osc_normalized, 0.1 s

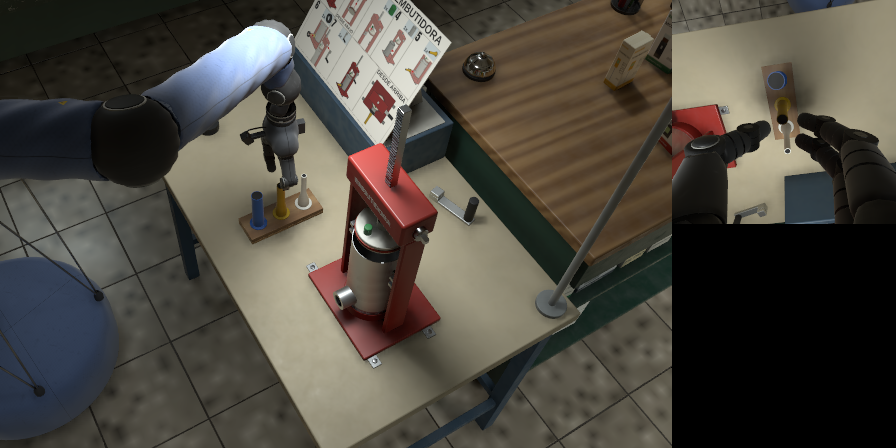R 796 34 167, 0 1 -100, -32 95 1, 33, tips 0 -29 176, 15 27 178, -15 26 178. Base. Camera 847 -966 1387, 5 58 -81, 100 0 5

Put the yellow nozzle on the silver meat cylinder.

[0.000, 0.000, 0.000, 0.000, 0.000, 0.000, 0.54, 0.000, 0.000, 0.000, 0.000, 0.000, 0.000, 0.000, 0.000, 0.000, 0.000, 0.000, 0.000]
